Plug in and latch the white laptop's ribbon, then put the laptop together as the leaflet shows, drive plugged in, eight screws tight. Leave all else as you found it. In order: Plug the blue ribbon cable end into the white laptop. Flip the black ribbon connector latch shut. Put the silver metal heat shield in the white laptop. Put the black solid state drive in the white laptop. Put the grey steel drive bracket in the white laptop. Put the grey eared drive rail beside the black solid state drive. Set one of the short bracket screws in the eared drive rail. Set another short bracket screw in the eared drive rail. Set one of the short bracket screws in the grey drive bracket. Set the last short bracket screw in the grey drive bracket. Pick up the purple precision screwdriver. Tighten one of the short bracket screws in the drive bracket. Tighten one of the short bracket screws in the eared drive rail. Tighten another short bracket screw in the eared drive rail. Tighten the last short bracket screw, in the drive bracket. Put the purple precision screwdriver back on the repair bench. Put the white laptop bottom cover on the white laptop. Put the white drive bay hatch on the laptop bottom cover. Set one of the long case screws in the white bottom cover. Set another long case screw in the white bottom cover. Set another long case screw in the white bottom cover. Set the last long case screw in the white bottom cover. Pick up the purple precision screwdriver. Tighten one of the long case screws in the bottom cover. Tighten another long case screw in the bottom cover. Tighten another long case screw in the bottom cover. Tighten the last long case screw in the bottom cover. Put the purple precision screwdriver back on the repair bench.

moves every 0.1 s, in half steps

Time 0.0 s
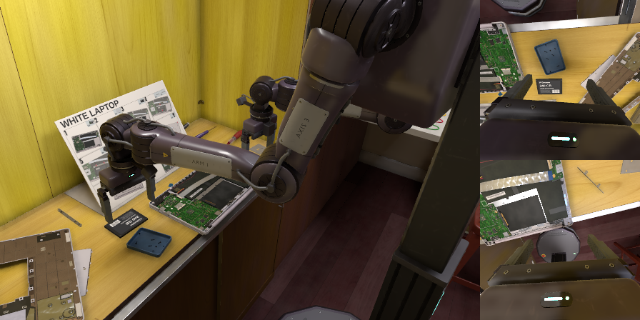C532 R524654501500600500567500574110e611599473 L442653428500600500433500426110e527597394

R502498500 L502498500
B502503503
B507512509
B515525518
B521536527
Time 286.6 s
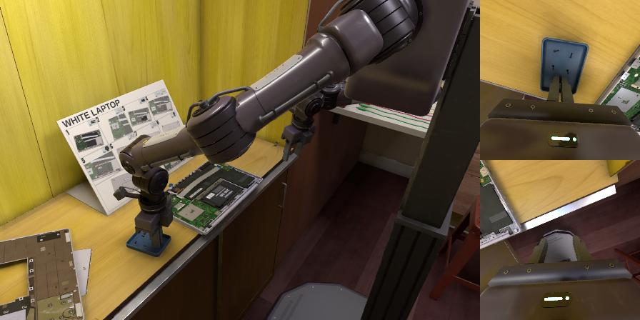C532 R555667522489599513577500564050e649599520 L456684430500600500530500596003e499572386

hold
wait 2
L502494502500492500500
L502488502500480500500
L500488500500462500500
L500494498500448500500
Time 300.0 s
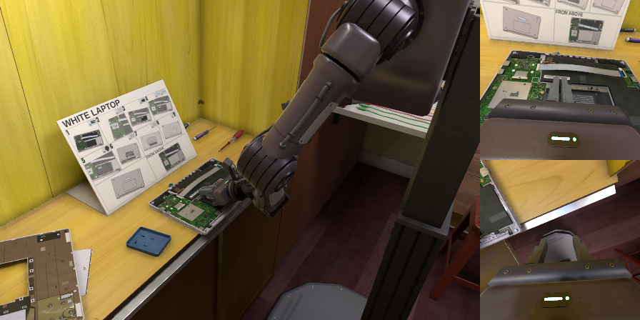C532 R555667522489599513577500564050e648599520 L481679485425545549554500584003e521596398

hold
hold
L502500498
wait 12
L503498497501500504500
L503498497503500505500
L504498499505500505500
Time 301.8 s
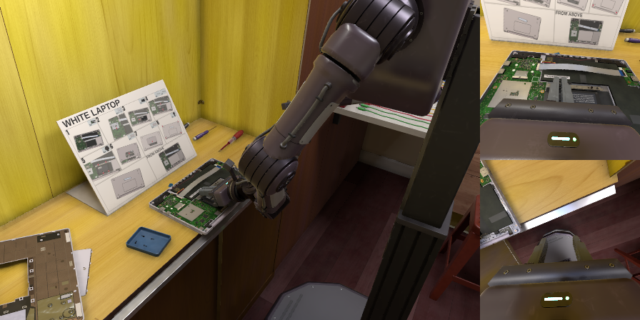C532 R555667522489599513577500564050e648599520 L481680485424543549554500584003e521596398

L502498500503500505500
hold
hold
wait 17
L500500500
hold
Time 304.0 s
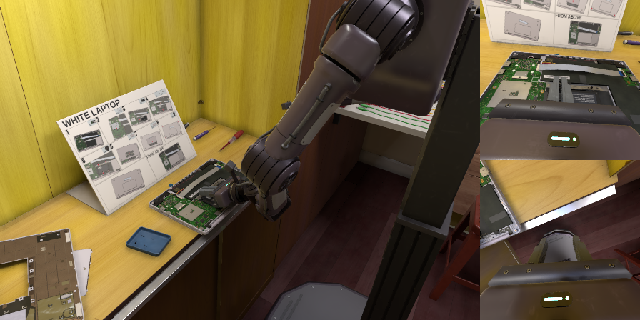C532 R555667522489599513577500564050e648599520 L481680485423541550554500584003e523597399

hold
hold
hold
hold
hold
L502498498
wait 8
L504498499
hold
hold
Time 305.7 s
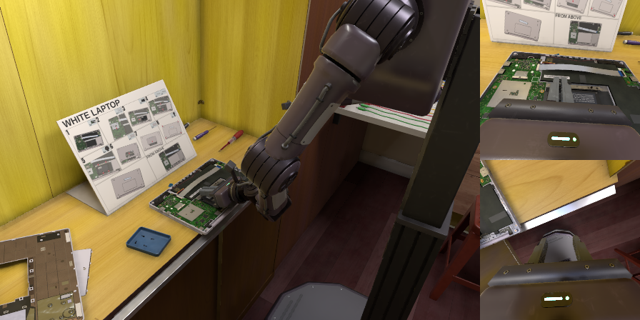C532 R555667522489599513577500564050e648599520 L481679485423541550554500584003e523597399

hold
L502500498
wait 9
L500500500
hold
hold
L500500500
hold
hold
L502502500
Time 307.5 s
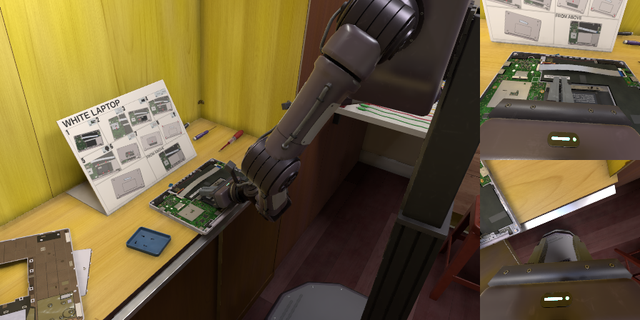C532 R555667522489599513577500564050e648599520 L481680485423541550554500584003e523597399

hold
hold
hold
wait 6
L504498499
hold
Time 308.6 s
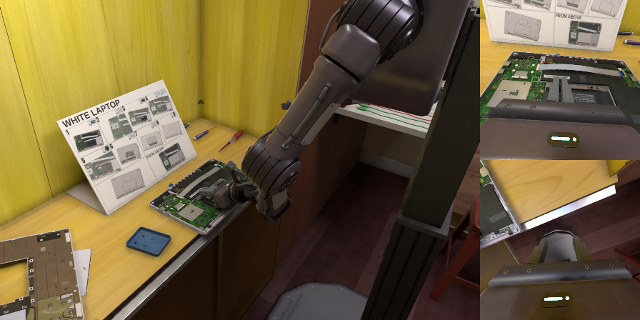C532 R555667522489599513577500564050e648600520 L481680485423541550554500584004e523597399

L503500497500500500496
hold
hold
L502500498500500500509
L502500498500500500497
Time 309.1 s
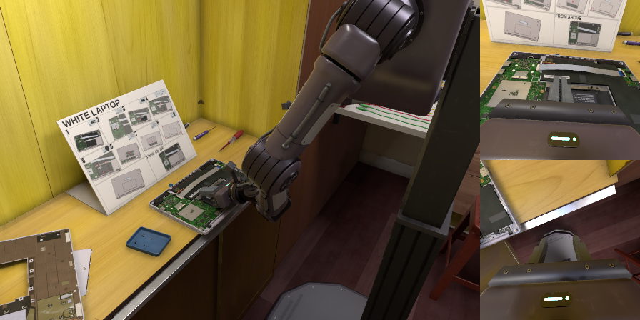C532 R555667522489599513577500564050e648599520 L481680485423540550555500584003e523597400

hold
hold
L502500500500500498509
hold
L502500498500500500500
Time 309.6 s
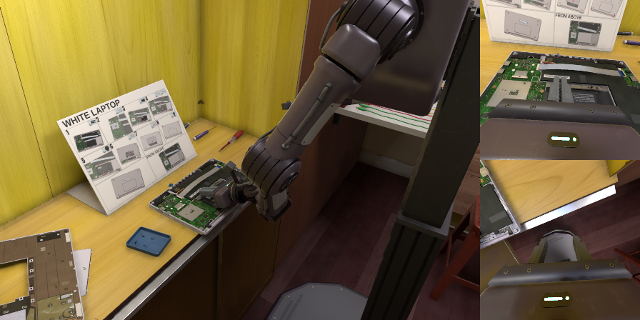C532 R555667522489599513577500564050e648599520 L481680485423541550554500584003e523597399

hold
hold
hold
hold
hold
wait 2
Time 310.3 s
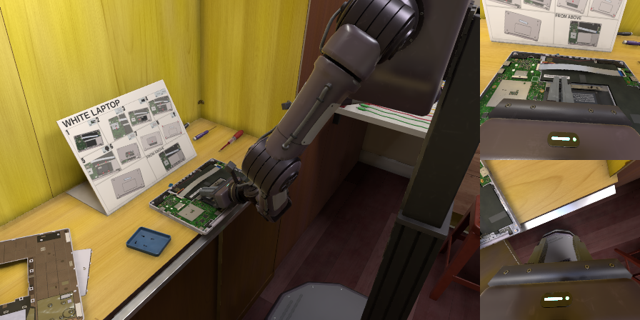C532 R555667522489599513577500564050e648599520 L481680485423540550555500584004e523597399

L502500500500500500510
L502500500500500500505
hold
hold
L502500500500500498497
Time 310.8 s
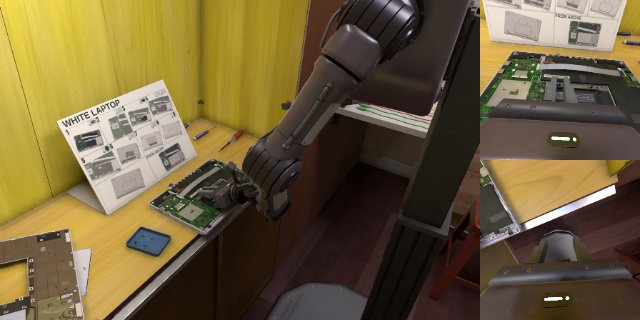C532 R555667522489599513577500564050e648599520 L481680485423540550555500584007e523597400

hold
L500498498
hold
hold
L500498500500500502505
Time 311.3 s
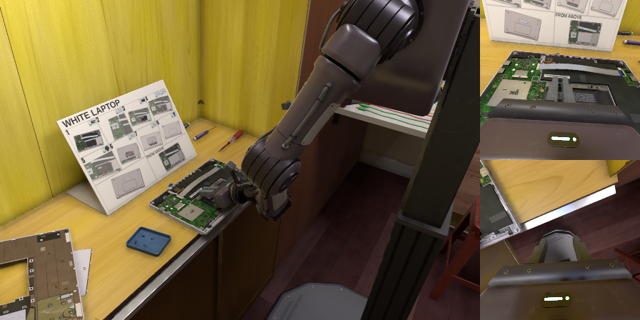C532 R555667522489599513577500564050e648600520 L481680484424541550555500584007e523597399

L500500500500500502505
L502500500500500500505
L502500500500500498505
L502500500500500500497
hold
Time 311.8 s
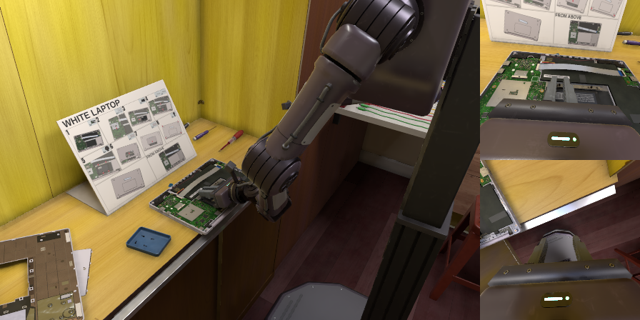C532 R555667522489599513577500564050e648599520 L481680485423540550555500584012e523597399

hold
hold
hold
L507488494e489492496
L510476492
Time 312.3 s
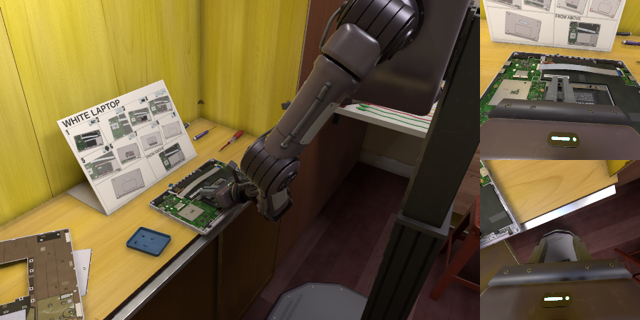C532 R555667522489599513577500564050e648599520 L482679484423540550555500584008e522597399

L508474490
L509480492
L505488495
hold
L502498500
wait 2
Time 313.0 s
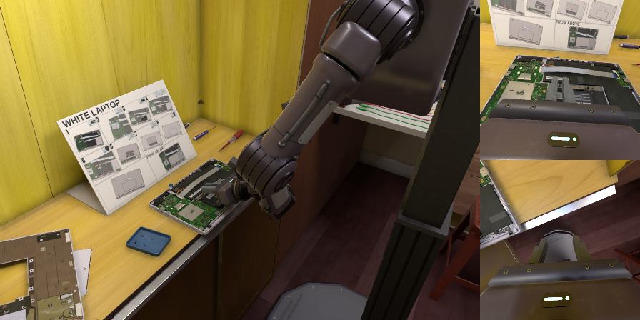C532 R555667522489599513577500564050e648599520 L483675483423540550555500584008e520595396

hold
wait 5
L502482498500500498500
L505468493497500497500
L512462471492500490500
L524464448488500480500
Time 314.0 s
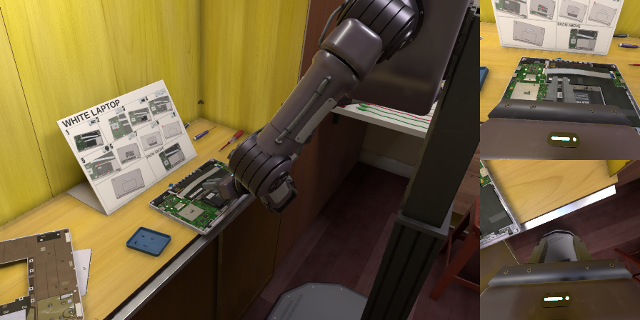C532 R555667522489599513577500564050e648599520 L485669479426547548555500584008e517591391

L529470435484500475500
L531480432482500471500
L529486435481500469500
L530490438481500469500
L530490440481500469500
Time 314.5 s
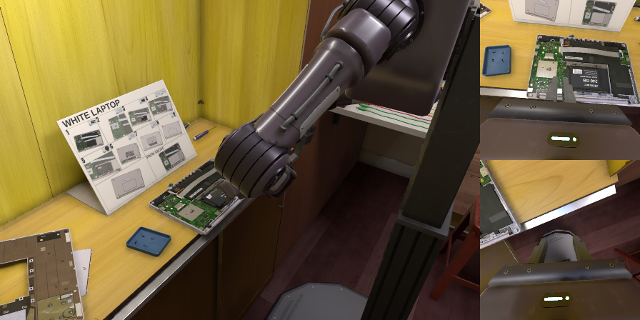C532 R555667522489599513577500564050e648599520 L493664461443573537555500584008e511576370

L530490440481500469500
L532490440479500470500
L532490440479500470500
L533490436481500469500
L534488431481500467500
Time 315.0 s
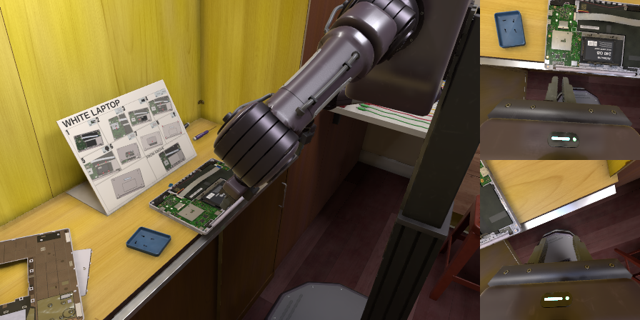C532 R555667522489599513577500564050e648599520 L501661444467592522555500584008e512562358

L536486429479500470500
L534486429482500473500
L530488438487498478500
L524490450491498486500
L519492465494500493500
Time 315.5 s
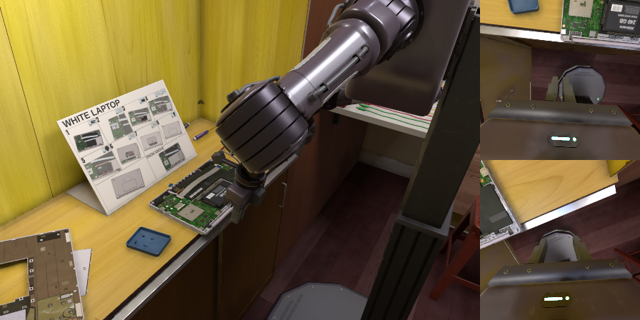C532 R555667522489598513577500564050e648599520 L508657427485598510554500584008e512553353

L513494477
L508496488
hold
hold
L502500502
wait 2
L504500501
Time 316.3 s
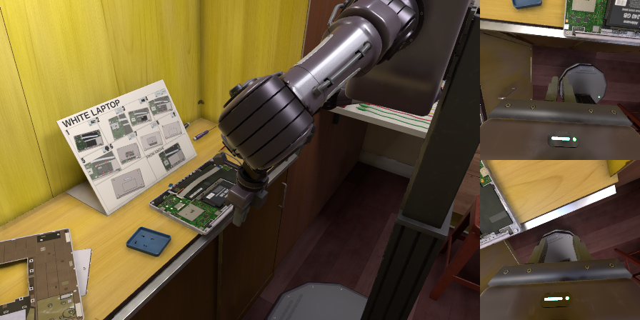C532 R555667522489599513577500564050e648599520 L510657425485598510555500584008e513550351

hold
hold
hold
R502484502 L502484502
R504468499 L500468502500500498500
R504446499 L500450502496500493500
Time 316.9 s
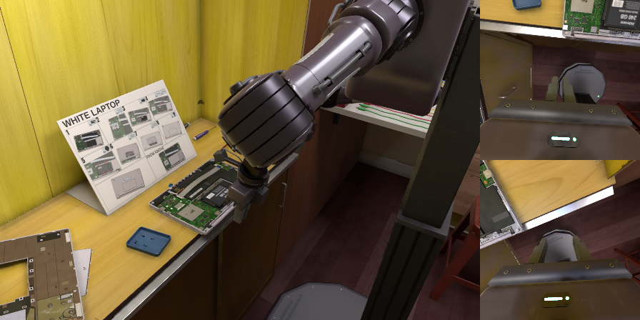C532 R555664522489599513577500564050e649600517 L510654426486599510555500584008e513549351

R504430499 L500438502494500489500
R504422499 L500442500492500491500
R504422501 L498452500494500493500
R504436501 L500464502
R504452501 L500476500
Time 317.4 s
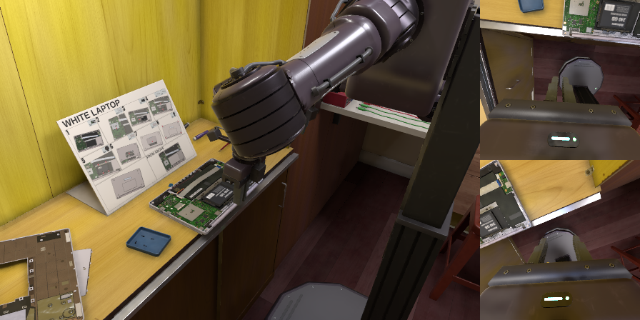C532 R555645522489598513577500564050e647602497 L509641426493600506555499584008e511547352

R504466501 L502486502498500500500
R504476501
R502488502
R502496502
hold
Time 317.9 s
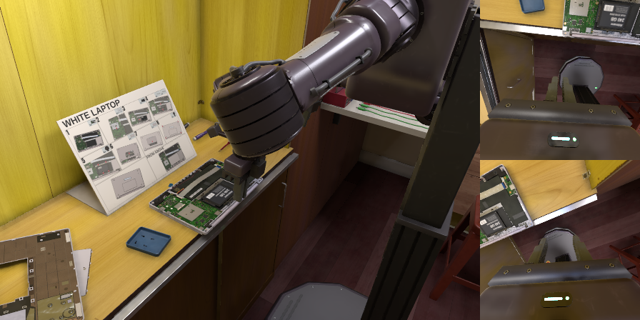C532 R556639522489599513577500564050e645602493 L509639426493600505555500584008e511547353

hold
B503503500
B511512500
B522523500
B531532500
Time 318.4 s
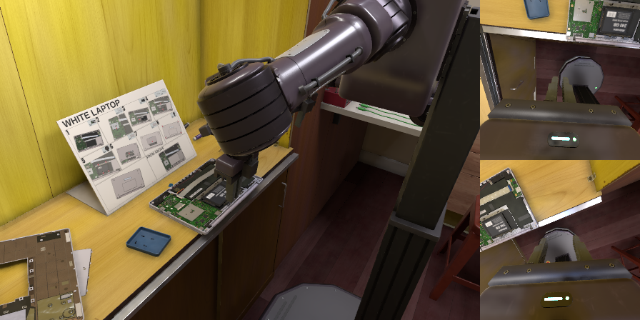C532 R549639520488598513577501564050e638602491 L502638424492600504555501584008e504547351

B535536501
B533534501
B525527500
B514515500
hold
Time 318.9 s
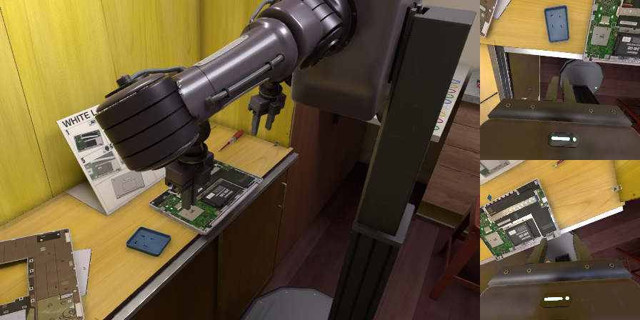C532 R526639514490599513577499564050e618602485 L480639418494600505554499584008e483547345

hold
hold
hold
hold
hold
